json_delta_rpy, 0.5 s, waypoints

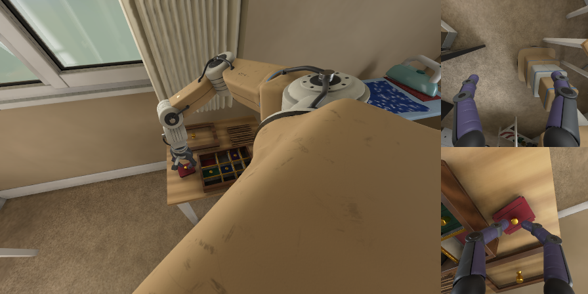R 374 -262 43, 5 2 -100, 93 35 5, 22, tips 0 -18 146, 0 20 146. L 330 291 320, 0 0 -100, 0 -100 0, 126, tips 0 75 146, 0 -74 147. Base. Head -58 54. Camera 57 -62 655, 31 -50 -81, -85 -53 0

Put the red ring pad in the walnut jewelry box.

{"right": {"position": {"x": -0.3, "y": 0.1, "z": -10.1}, "rotation": {"roll": 0.0, "pitch": 0.0, "yaw": 0.2}, "grip": 0.00, "thumb": {"thumb_x": 0.0, "thumb_y": 9.4, "thumb_z": 0.0}, "index": {"index_x": 0.0, "index_y": -7.2, "index_z": 0.0}}, "left": {"position": {"x": -0.1, "y": 0.0, "z": 0.1}}, "head": {"pan": 0.1, "tilt": 0.0}}
